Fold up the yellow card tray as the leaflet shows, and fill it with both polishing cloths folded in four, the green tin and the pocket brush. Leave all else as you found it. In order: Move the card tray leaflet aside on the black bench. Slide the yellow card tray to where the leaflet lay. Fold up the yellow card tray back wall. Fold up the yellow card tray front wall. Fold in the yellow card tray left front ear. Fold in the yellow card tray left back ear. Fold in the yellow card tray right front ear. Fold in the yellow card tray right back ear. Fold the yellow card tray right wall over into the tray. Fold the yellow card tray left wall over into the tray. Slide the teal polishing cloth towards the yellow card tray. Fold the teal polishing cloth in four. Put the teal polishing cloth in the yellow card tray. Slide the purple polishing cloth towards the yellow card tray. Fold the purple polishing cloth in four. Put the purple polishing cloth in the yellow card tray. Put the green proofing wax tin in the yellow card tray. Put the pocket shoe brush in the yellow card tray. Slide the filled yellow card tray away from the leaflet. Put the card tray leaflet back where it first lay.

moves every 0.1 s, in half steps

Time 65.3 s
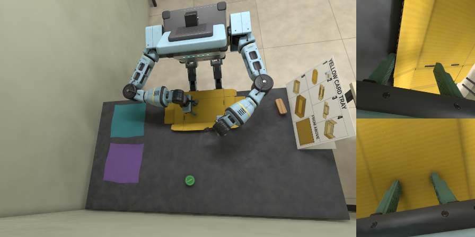C565 R465804388531595498493500400056e373756410 L504798360503591542506458591070e562746386

L501486508
L501486508e508482499
L501486510e508476499
L501484512e510478501
L501484514
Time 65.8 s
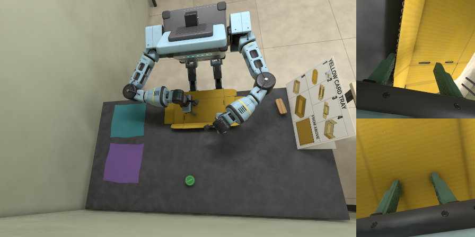C565 R465804388531595498493500400056e373756410 L505794362503591542506458591070e564741386

L501484516
L501486516
L501488514
hold
L500496504
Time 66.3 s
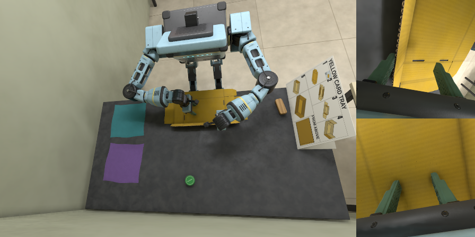C565 R465804388531595498493500400056e373756410 L505792365503591542506458591071e566740387

hold
hold
L499496508
L499492514
L499490518
